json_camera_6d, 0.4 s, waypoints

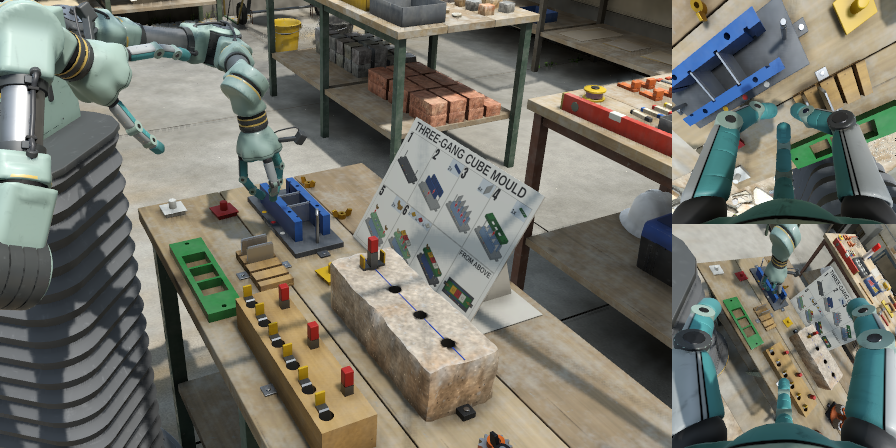R -281 -190 1087, 38 15 91, 89 21 -40, 142, tips 0 -82 147, 71 41 147, -71 41 147. L -142 -67 1550, 16 86 49, 44 38 -82, 18, tips 0 17 146, 15 -9 147, -14 -9 146. Base. Camera 831, 0 -87 -49
{"right": {"position": [-0.281, -0.190, 1.087], "rotation": [0.253, -0.966, 0.058, 0.890, 0.209, -0.405], "gripper": 0.142, "thumb": [0.000, -0.082, 0.147], "index": [0.071, 0.041, 0.147], "middle": [-0.071, 0.041, 0.147]}, "left": {"position": [-0.142, -0.067, 1.550], "rotation": [0.885, -0.342, 0.317, 0.438, 0.379, -0.815], "gripper": 0.018, "thumb": [0.000, 0.017, 0.146], "index": [0.015, -0.009, 0.147], "middle": [-0.014, -0.009, 0.146]}, "base": [0.000, 0.000, 0.000]}

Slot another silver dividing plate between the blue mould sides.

{"right": {"position": [-0.281, -0.190, 1.087], "rotation": [0.252, -0.966, 0.057, 0.890, 0.209, -0.405], "gripper": 0.142, "thumb": [0.000, -0.082, 0.147], "index": [0.071, 0.041, 0.147], "middle": [-0.071, 0.041, 0.147]}, "left": {"position": [-0.159, -0.009, 1.492], "rotation": [0.896, -0.218, 0.387, 0.444, 0.431, -0.785], "gripper": 0.018, "thumb": [0.000, 0.017, 0.146], "index": [0.015, -0.009, 0.146], "middle": [-0.014, -0.009, 0.146]}, "base": [0.000, 0.000, 0.001]}
